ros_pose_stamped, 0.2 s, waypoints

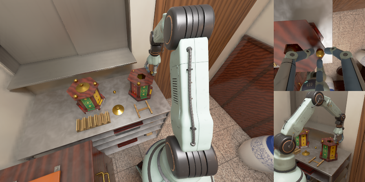R 479 -273 213, 0 0 -100, -79 -62 0, 32, tips 0 -24 146, 23 11 146, -20 12 146. Base. Head -34 51. Camera 32 167 756, 52 -35 -78, -56 -83 0
pose: {position: {x: 0.4791, y: -0.2732, z: 0.2132}, orientation: {x: -0.899, y: 0.438, z: 0.000, w: 0.000}}
gripper: {position: 0.0324}
thumb: {thumb_x: 0.0000, thumb_y: -0.0243, thumb_z: 0.1458}
index: {index_x: 0.0225, index_y: 0.0110, index_z: 0.1459}
middle: {middle_x: -0.0197, middle_y: 0.0124, middle_z: 0.1456}
base: {forward: 0.0000, left: 0.0000, turn_left: 0.000}
head: {pan: -0.596, tilt: 0.898}

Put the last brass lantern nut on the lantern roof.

pose: {position: {x: 0.4940, y: -0.2566, z: 0.2360}, orientation: {x: -0.934, y: 0.358, z: 0.003, w: 0.010}}
gripper: {position: 0.0400}
thumb: {thumb_x: 0.0000, thumb_y: -0.0280, thumb_z: 0.1462}
index: {index_x: 0.0250, index_y: 0.0135, index_z: 0.1463}
middle: {middle_x: -0.0240, middle_y: 0.0149, middle_z: 0.1461}
base: {forward: -0.0001, left: 0.0001, turn_left: 0.000}
head: {pan: -0.594, tilt: 0.898}
